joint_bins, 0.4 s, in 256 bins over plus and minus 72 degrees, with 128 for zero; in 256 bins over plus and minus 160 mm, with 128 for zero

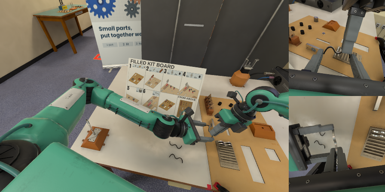R joints 107 41 -118 113 -65 58 29, 492 -117 918, -17 31 -93, 47 -80 -36, 4. L joints 68 32 -98 121 0 -34 -109, 498 -92 897, 47 -82 -34, -87 -50 0, 62. Torso joints 592. Base. Camera 130 34 1387, 65 30 -70, 42 -91 0

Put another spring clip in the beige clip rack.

128 128 128 128 128 128 128 0 128 128 128 128 128 128 128 193 128 128 128 128
